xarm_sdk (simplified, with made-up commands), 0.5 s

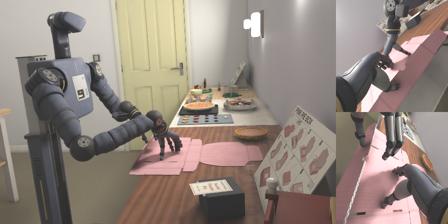R 513 -27 814, 3 3 -100, 31 95 4, 96, tips 14 -12 122, 21 106 124, 3 108 126, -13 107 122, -28 104 102. L 425 40 862, 35 -19 -92, -81 43 -40, 58, tips 14 -9 124, 21 -81 125, 4 -81 125, -12 -82 122, -28 -84 109. Base. Camera 798 -1355 1298, -20 96 -21, 98 19 -7
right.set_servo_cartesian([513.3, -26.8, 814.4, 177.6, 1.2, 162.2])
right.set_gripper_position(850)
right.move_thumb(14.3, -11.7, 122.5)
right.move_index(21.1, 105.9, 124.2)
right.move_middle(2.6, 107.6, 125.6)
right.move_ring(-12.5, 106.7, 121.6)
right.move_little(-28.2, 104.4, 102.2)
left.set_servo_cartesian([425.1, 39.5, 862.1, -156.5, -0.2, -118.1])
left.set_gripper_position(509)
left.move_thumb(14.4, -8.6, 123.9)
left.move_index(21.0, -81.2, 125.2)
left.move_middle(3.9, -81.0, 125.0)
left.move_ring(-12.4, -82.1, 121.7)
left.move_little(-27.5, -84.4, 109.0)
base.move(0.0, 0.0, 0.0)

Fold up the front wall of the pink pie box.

right.set_servo_cartesian([509.8, -30.0, 796.6, 179.6, -0.1, 162.3])
right.move_thumb(16.5, -13.9, 121.5)
right.move_index(21.1, 105.6, 124.3)
right.move_middle(6.0, 103.7, 126.6)
right.move_ring(-12.6, 106.7, 121.6)
right.move_little(-28.2, 104.3, 102.2)
left.set_servo_cartesian([422.2, 40.4, 871.9, -158.0, 0.1, -117.7])
left.set_gripper_position(380)
left.move_thumb(14.2, -23.7, 123.9)
left.move_index(20.9, -80.8, 125.4)
left.move_middle(3.9, -80.9, 125.5)
left.move_ring(-12.5, -81.9, 121.7)
left.move_little(-28.0, -85.2, 108.9)
